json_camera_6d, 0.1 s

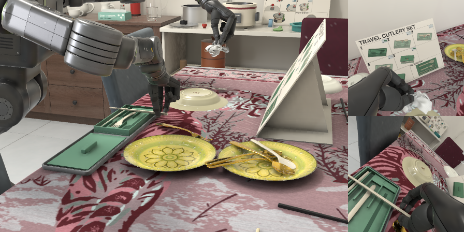R -40 -13 1338, 2 95 32, 39 -30 87, 11, tips 15 33 124, 24 60 125, 6 59 125, -10 41 66, -21 39 60. L 147 -235 1452, -13 99 -9, -94 -9 32, 0, tips 19 -41 125, 26 -52 126, 5 -44 124, -10 -43 56, -22 -42 51. Base. Camera 1197, -1 -95 -32
{"right": {"position": [-0.040, -0.013, 1.338], "rotation": [-0.923, -0.105, 0.371, 0.385, -0.298, 0.873], "gripper": 0.011, "thumb": [0.015, 0.033, 0.124], "index": [0.024, 0.060, 0.125], "middle": [0.006, 0.059, 0.125], "ring": [-0.010, 0.041, 0.066], "little": [-0.021, 0.039, 0.060]}, "left": {"position": [0.147, -0.235, 1.452], "rotation": [-0.304, -0.126, -0.944, -0.944, -0.095, 0.316], "gripper": 0.000, "thumb": [0.019, -0.041, 0.125], "index": [0.026, -0.052, 0.126], "middle": [0.005, -0.044, 0.124], "ring": [-0.010, -0.043, 0.056], "little": [-0.022, -0.042, 0.051]}, "base": [0.000, 0.000, 0.000]}

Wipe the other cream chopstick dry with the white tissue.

{"right": {"position": [-0.040, -0.013, 1.338], "rotation": [-0.923, -0.105, 0.371, 0.385, -0.298, 0.873], "gripper": 0.003, "thumb": [0.015, 0.037, 0.124], "index": [0.024, 0.056, 0.125], "middle": [0.006, 0.054, 0.125], "ring": [-0.010, 0.041, 0.066], "little": [-0.022, 0.039, 0.059]}, "left": {"position": [0.146, -0.235, 1.452], "rotation": [-0.304, -0.127, -0.944, -0.944, -0.095, 0.316], "gripper": 0.000, "thumb": [0.016, -0.051, 0.122], "index": [0.022, -0.043, 0.123], "middle": [0.005, -0.043, 0.123], "ring": [-0.010, -0.043, 0.056], "little": [-0.021, -0.041, 0.051]}, "base": [0.000, 0.000, 0.000]}
